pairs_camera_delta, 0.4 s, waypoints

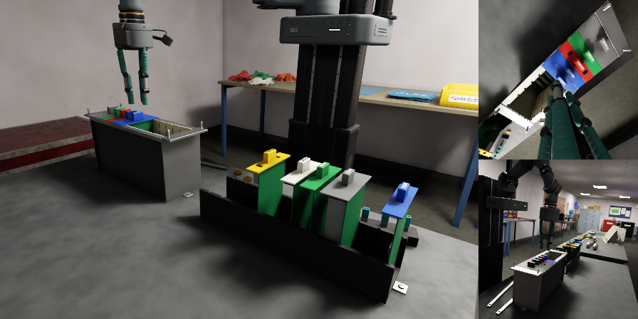R -286 -175 880, -2 93 37, -79 -24 56, 32. Base. Camera 408, 2 -93 -36

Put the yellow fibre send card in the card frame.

position x=+128 y=+35 z=-95 rotation rx=+0.2 ry=+0.1 rz=-0.3 grip=-1 | base forward=+0 left=+0 turn_left=+0.0
